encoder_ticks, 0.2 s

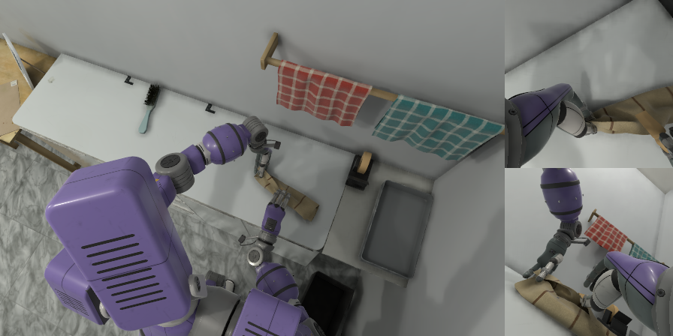R joints 18 25 -55 97 -98 -60 113, 439 -73 866, 89 -1 -45, 45 0 89, 16, tips 15 31 124, 21 62 125, 4 62 125, -13 63 122. L joints 81 7 -73 44 71 -81 38, 507 24 833, -70 -13 -70, -71 0 70, 0, tips 16 -36 126, 21 -50 126, 4 -49 126, -13 -47 122. Torso joints 484. Base. Camera 144 -190 1965, 30 21 -93, 39 -92 -8
2248,2330,1422,3148,932,1365,3336,16,15,31,124,21,62,125,4,62,125,-13,63,122,2970,2132,1212,2548,2857,1123,2485,0,16,-36,126,21,-50,126,4,-49,126,-13,-47,122,484,0,0,2048

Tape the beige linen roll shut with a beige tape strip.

2250,2335,1422,3153,935,1371,3335,16,15,32,125,21,63,125,4,63,125,-13,63,122,2973,2140,1215,2566,2858,1113,2493,0,16,-47,122,21,-44,123,4,-44,124,-13,-47,122,484,0,0,2048
